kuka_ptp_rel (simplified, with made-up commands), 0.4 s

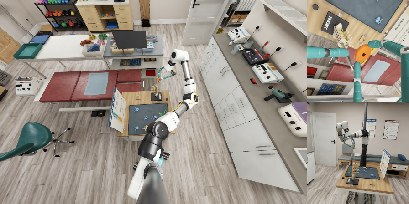R joints -61 58 100 76 -93 112 112, 168 -734 1239, 34 17 -92, 84 38 38, 45, tips 0 -25 168, 29 14 200, -27 14 200. Torso joints 524. Base. Head -69 61. Camera -8 -74 2031, 17 -44 -88, -94 -35 0

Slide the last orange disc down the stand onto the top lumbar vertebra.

PTP_REL {A1 4.47, A2 6.11, A3 -1.72, A4 -9.60, A5 -5.36, A6 0.69, A7 -4.06}
GRIP(30.2)
